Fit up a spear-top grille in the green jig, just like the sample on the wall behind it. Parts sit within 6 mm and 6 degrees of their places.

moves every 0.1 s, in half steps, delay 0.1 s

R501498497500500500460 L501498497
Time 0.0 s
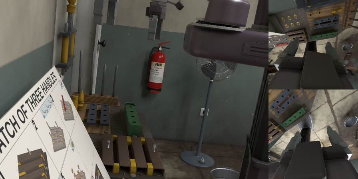C513 R524521573501600499529500596094e551403554 L477510503500600499528501596094e518407472

R499504494500504500460 L504498491
R493514488500508500461 L509500479
R483530477500516500500 L517502455
R470548466500526500500 L523502429
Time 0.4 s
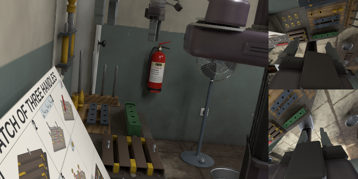C513 R523524572501600499533500594038e550404554 L478510500500600499528501596094e519406471

R459564454501536502500 L528502408
R453576446499542503500 L532504399
R451582442499544503500 L535506392
R451582442499546503500 L535506392
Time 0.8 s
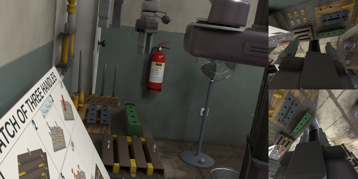C513 R513538563501600499557500582038e535413554 L484511481500600500528500596094e523402461

R451582442499546503500 L535504392
R451584442498546501500 L537504392
R449582443498544501500 L535504392498500501500
R448582446501544502500 L536504394
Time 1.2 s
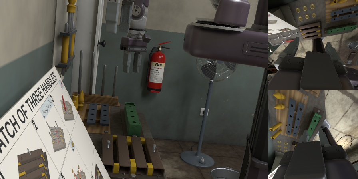C513 R503556551501600499581499559038e518429549 L491513459500600501528500596094e530399451

R450582445501546502500 L536504394e529502466
R447582444499546503500 L536506394
R451576447499542503500 L535506392
R457568453499538503500 L535504392
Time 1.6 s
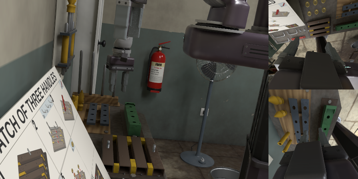C513 R492574540501600499596499529038e507447540 L499514437499600501528499596094e536399444

R467554463499530503500 L535506392
R475538475499522503500 L537506392496500500500
R487520484499514503500 L536504397
R496508493 L533504405
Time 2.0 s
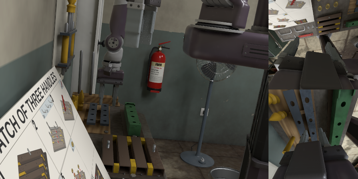C513 R485584533501600500599499510038e502459533 L505516415499600501528499596094e536399436

R499502498 L528502426
L520502448
R501500502500500500500 L513500468
L508498485
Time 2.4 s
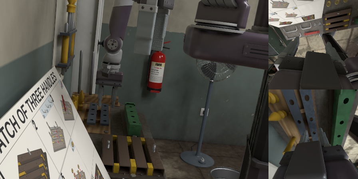C513 R484585532500600499600500509038e502461532 L510516401499600500528500596094e536400429

hold
L504498500
hold
hold
hold
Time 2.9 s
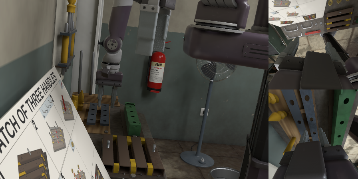C513 R484585532500600500600500509038e502461532 L511516400499600500528501596094e536401428

hold
R504498503
R505496504 L504496503
L506496503
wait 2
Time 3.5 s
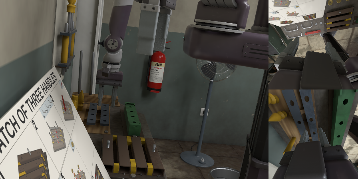C513 R485585533500600499600500509038e502460533 L511516400499600499528501596094e536400428

hold
R502506504
R500514509
R501526511
R502534508
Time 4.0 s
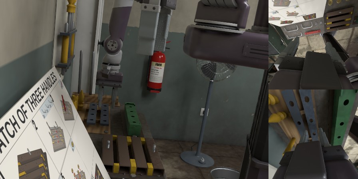C513 R484587533500600500600500509038e501462533 L511516400499600500528501596094e536400428

R502532504
R501522502
R503510501 L503498501
hold
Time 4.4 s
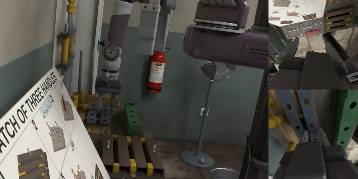C513 R484593534500600499600500509038e501469534 L511516400499600499528501596094e536400428

hold
R501498502500500500462
hold
hold
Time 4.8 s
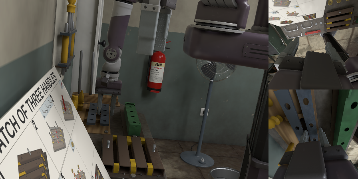C513 R484594534500600500600500509031e501469534 L511516400499600499528501596094e536400428

hold
R503498501
R503488501
R503476501
R504456500
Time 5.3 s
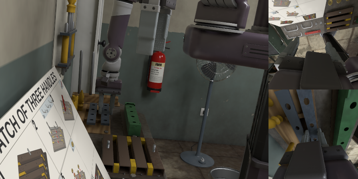C513 R484592534500600500600500509030e501467534 L511516400500600499528501596094e536400428

R513442500
R531450499
R552468499
R573482497
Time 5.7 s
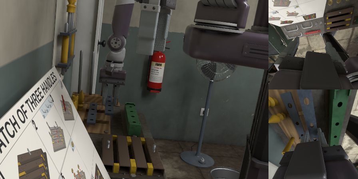C513 R489583534500600500600500509030e502459534 L511516400500600499528501596094e536400428

R586486495
R587494492
R573504488
R550512487
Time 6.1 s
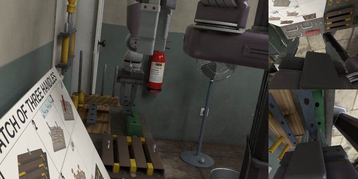C513 R505582532500600500600500509030e505455532 L511516400500600499528501596094e536400428

R527514490
R512510493
R504504498500500500500
hold
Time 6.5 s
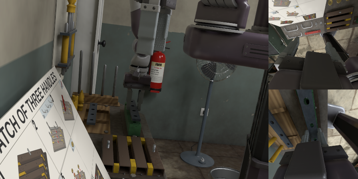C513 R510585530500600500600500509030e505458529 L511516400500600499528501596094e536400428

hold
hold
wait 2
R500500500
R500506500501502502500
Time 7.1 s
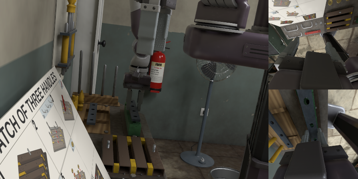C513 R510585530500600500600500508030e505458529 L511516400499600499528501596094e536400428

R502510499
R503510501
R503506501
R503508501
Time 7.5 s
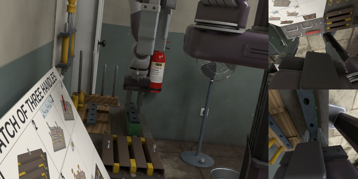C513 R510587530500600500600500507030e505460529 L511516400499600499528501596094e536400428

hold
hold
R503500501
R503494501
R501490502501500502500
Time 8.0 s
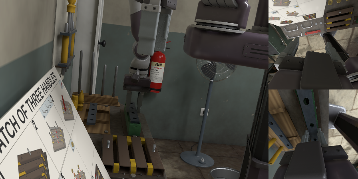C513 R510587530500600500600500507030e505460528 L511516400499600500528501596094e536401428

R501488502
hold
hold
hold
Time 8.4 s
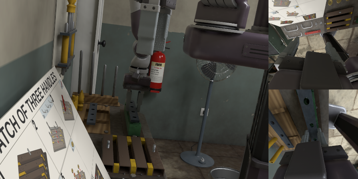C513 R510585530499600501600501507030e505459528 L511516400499600499528501596094e536400428

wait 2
R503500501
R505506502499498498500
R505508502
R503508501
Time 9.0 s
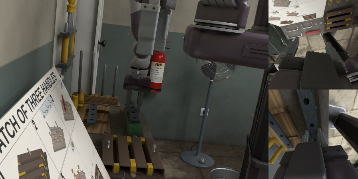C513 R510587530500600501600500508030e505461529 L511516400499600499528501596094e536400428

R501504502
hold
R503498501
hold
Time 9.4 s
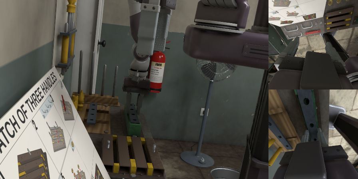C513 R510588530500600500600500508030e505462529 L511516400499600499528501596094e536400428

hold
hold
R501500502500500500510
hold
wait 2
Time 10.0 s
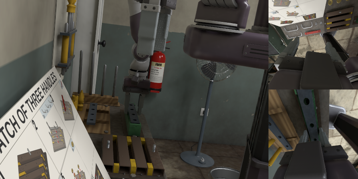C513 R510588530500600501600500508040e505462529 L511516400499600500528501596094e536400428

R503492501
R503482501
R503464505499498503500
R501444515501494502500
R498436535501484502492
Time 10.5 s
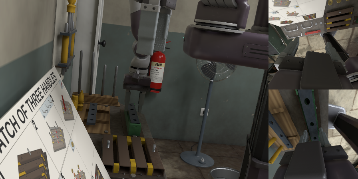C513 R510584530499600500600501509040e506458529 L511516400500600500528501596094e536400428

R497440558502472504500e509442559 Le501500502
R497444579502462504500
R495446591503456505500
R491448593506456506500
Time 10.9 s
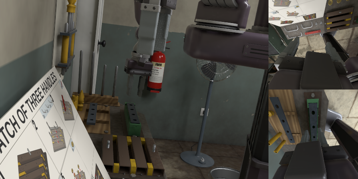C513 R509572541497600501596503527032e509445540 L511516400499600500528501596094e536401428

R488448595507454505500
R482450594509452504500
R473452594512452505500
R463460592512452505500
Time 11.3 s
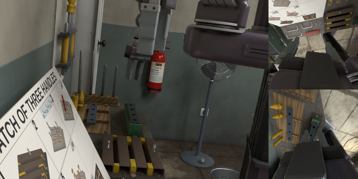C513 R506561560492600502582505557032e516435557 L511516400499600500528501596094e536401428

R451466590513450502500
R448474580511454503500
R450482568509462504500
R455488551506470503500
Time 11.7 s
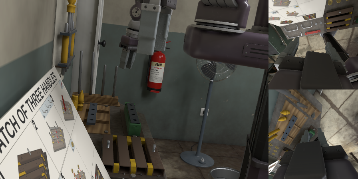C513 R497554578488599506557502582032e521431564 L511516400499600499528501596094e536401428

R470494532504480503500
R483496518503488501500
R493498508
hold
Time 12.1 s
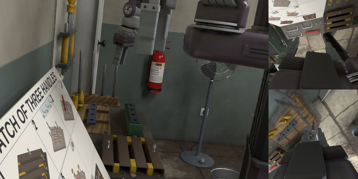C513 R489553585486599507543500590032e521432568 L511516400499600499528501596094e536401428

R503500501501500502500
hold
R503498501
hold
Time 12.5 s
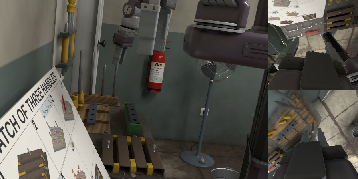C513 R489553586485599508543500590032e521432568 L511516400499600499528501596094e536401428

hold
hold
R503510496
R503526494498500501500
R503540496
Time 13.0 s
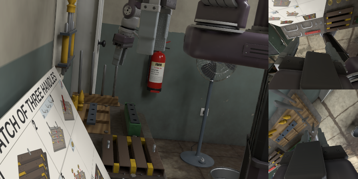C513 R489554585485599508543500590032e520433568 L511516400499600499528501596094e536401428

R500548500
R496544502
R498536501
R500522500500500500500
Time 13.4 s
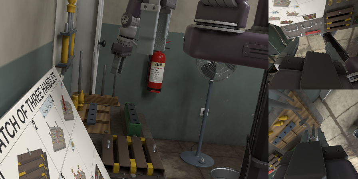C513 R488564585485599507543500590032e517441569 L511516400499600499528501596094e536401428

R500508500
hold
hold
R503498501500500500468
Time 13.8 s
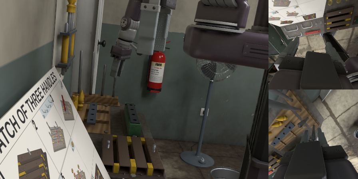C513 R488566585485599507543500590032e517444570 L511516400499600499528501596094e536401428

hold
hold
hold
R502496499
R502486499
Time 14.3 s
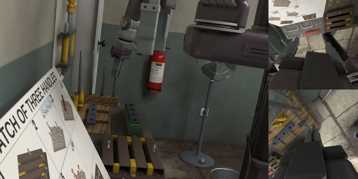C513 R488566586485599507543500590012e517444570 L511516400499600499528501596094e536401428

R502472499
R503450501
R504434498
R505430493500498500500
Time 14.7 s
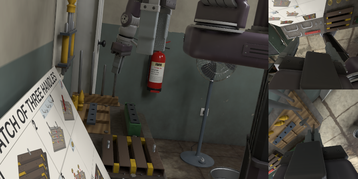C513 R488561585485599507543500590012e518439569 L511516400500600499528501596094e536401428

R508438482500494500500
R513456457500486500500
R519474431501478497500
R529484410501472497500
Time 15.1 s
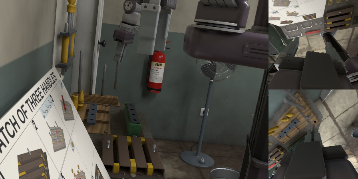C513 R490549581485599506538500592012e523428564 L511516400499600499528501596094e536401428

R531486397501470497500
R534490391499468498500e514484433 Le499500498
R534494391499466498500e526492429 Le498500496
R533496392500466500500e535498426 Le498500496
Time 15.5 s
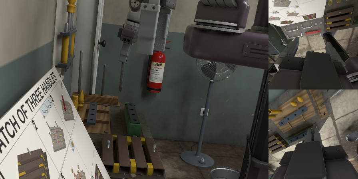C513 R496546561485599504518499598012e524423552 L511516400500600499528501596094e536400428

R533498392498466501500
R534504391497466499500
R533508389497466499500
R532512390496466500500
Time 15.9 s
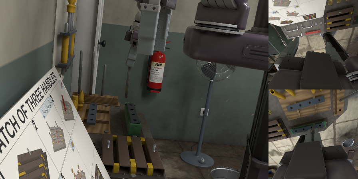C513 R503547538485599501493498600012e531424537 L511516400500600499528501596094e536400428

R531514393494466501500
R529514403496470502500
R527512415496474502500
R519510438496480502500
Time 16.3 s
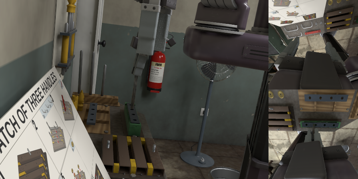C513 R509550517484599495471500596012e538428524 L511516400499600499528501596094e536400428

R510506460497486499500
R507502478
R503500489498496501500
hold
